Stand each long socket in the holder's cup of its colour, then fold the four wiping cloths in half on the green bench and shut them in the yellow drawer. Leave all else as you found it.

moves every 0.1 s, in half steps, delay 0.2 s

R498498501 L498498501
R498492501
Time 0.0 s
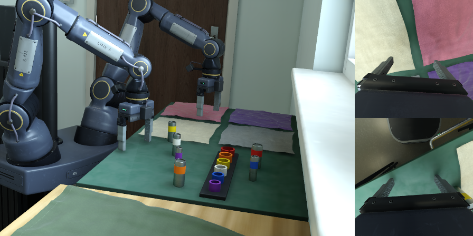C514 R476603570500600500555500583110e410506555 L535595652500600500555500583110e469506681

R498484501
R498470499
R495454497500500500488
R487448485496500495500
R478454469492500488485
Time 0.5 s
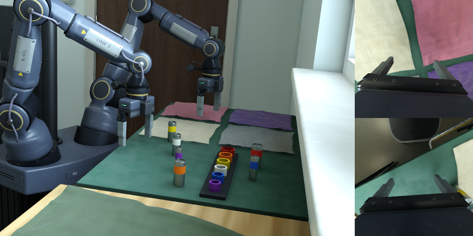C514 R476597570500600500555500583098e407505555 L535595652500600500555500583110e469506681

R470462455489500484500
R465466446489500483484
R463468444488500481500
R461468445486500479487
R463470446486500481500
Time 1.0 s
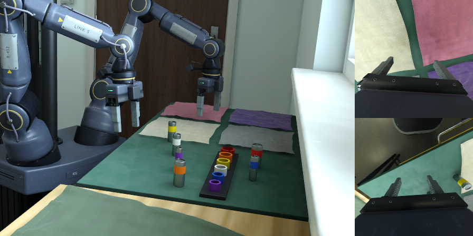C514 R469587559514599491555500583068e387503554 L535595652500600500555500583110e469506681

R466472449489500483496
R474478460490500486500
R479482473493500490500
R490490486496500495500
R494496495
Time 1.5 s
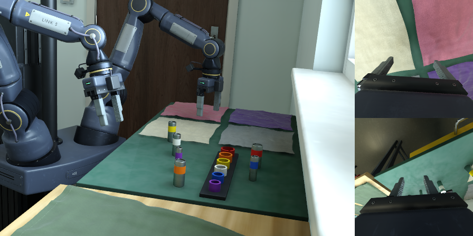C514 R461580547528594482555500583052e369504554 L535595652500600500555500583110e469506681

hold
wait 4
R496498501
hold
hold
hold
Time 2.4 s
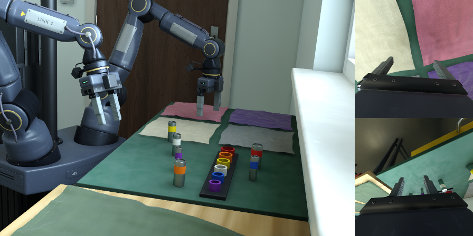C514 R461580547529594481555500583052e368505554 L535595652500600500555500583110e469506681

B501502505
B502507518
B504515535
B506522550
B507526561
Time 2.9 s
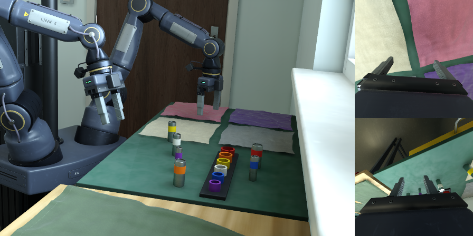C514 R467580551530594483551499586052e374505555 L535594660500600500551500586110e469506687

B508528568
B508528567
B507527563
R498498500 B506522553
B505516540
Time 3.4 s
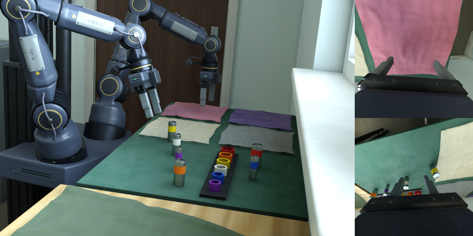C514 R494580579533594490529500596052e403505561 L535595701500600500530500596110e464506711

B503510525
hold
hold
hold
hold
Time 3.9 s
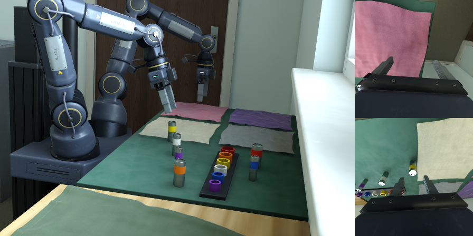C514 R501580590533594493522500598052e412505564 L533595715500600500522500598110e461506719

hold
hold
R500506500
R502514498500500500496
R506524496
R510532497500500500494
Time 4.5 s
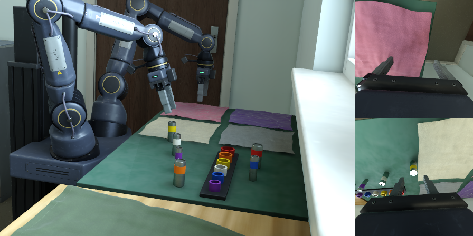C514 R501581590533594493522500598052e413504564 L533595715500600500522500598110e461506719

R508538497
R506538498
R502538500
R500538500
R498530500
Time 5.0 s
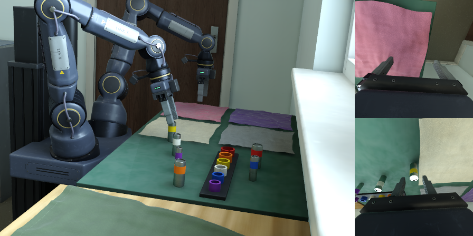C514 R504590589533594493522500598046e419503566 L533595714500600500522500598110e461506719

R498518500
R498508500
hold
hold
hold
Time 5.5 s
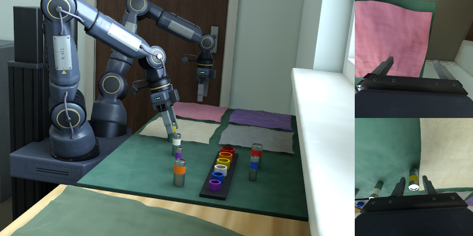C514 R504596589533594493522500598046e421503566 L533595715500600500522500598110e461506719

R498498500500500500466
hold
hold
hold
hold
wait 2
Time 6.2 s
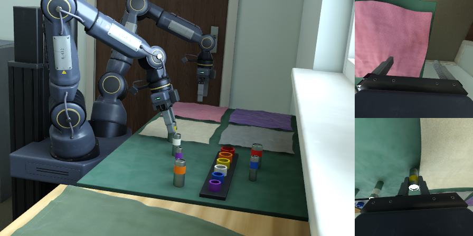C514 R504596589533594493522500598024e421503566 L533595714500600500522500598110e461506719

hold
R498492500
R498486500
R498474500
R500466500500502498500
R500458498
R502454494
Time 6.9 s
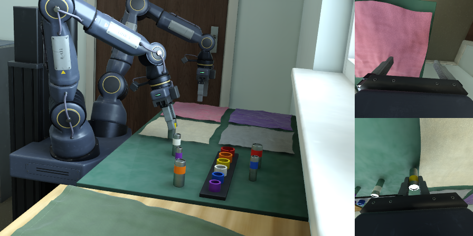C514 R504591589533594493522500597024e419503566 L533595714500600500522500598110e461506719

R507456485
R516464471
R526478452
R533490438
R537496433
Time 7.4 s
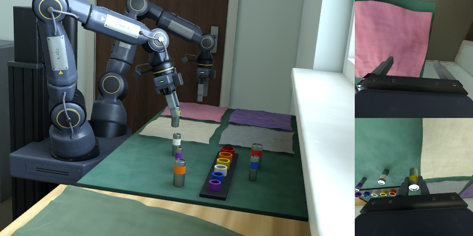C514 R508582583533594493523500597024e416504565 L533595715500600500522500598110e461506719

R537498433
R537498433
R540498431
R540498429
R537498433
